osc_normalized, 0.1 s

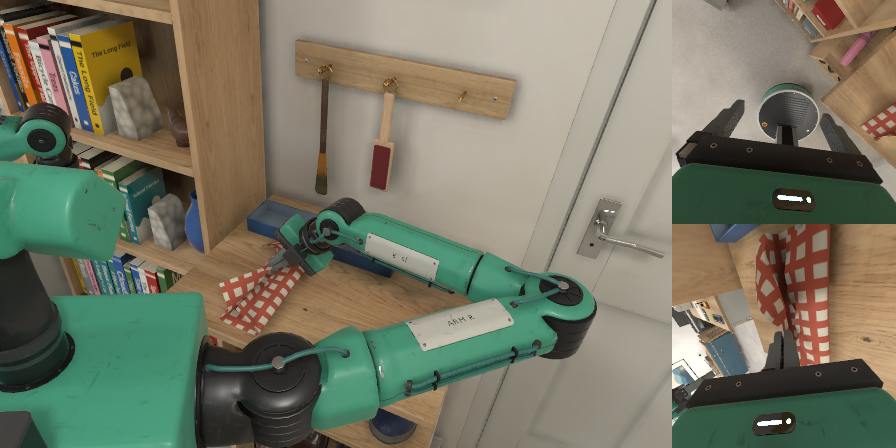R 480 -241 79, 34 58 -74, -38 -64 -67, 2. L 484 127 165, 0 0 -100, 0 -100 0, 110. Base. Camera -296 -261 744, 80 -10 -59, -9 -99 5

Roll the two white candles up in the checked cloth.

[-0.051, -0.088, -0.057, 0.081, -0.043, 0.000, 1.00, 0.000, 0.000, 0.000, 0.000, 0.000, 0.000, -1.00, 0.000, 0.000, 0.000]
